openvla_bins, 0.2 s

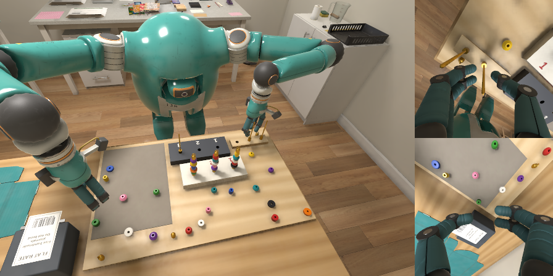R -271 129 475, -4 67 74, 79 48 -39, 34, tips 0 -26 129, 12 25 131, -12 25 131. L 164 -29 777, -3 67 74, -66 54 -52, 25, tips 0 21 145, 12 -21 146, -12 -20 147. Base. Camera 622, 5 -67 -74

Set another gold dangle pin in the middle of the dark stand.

128 128 128 128 128 128 68 128 128 128 128 128 128 128 128 128 127 141 142 128 128 128 34 128 126 128 128 131 128 128 130 128 128 128 128
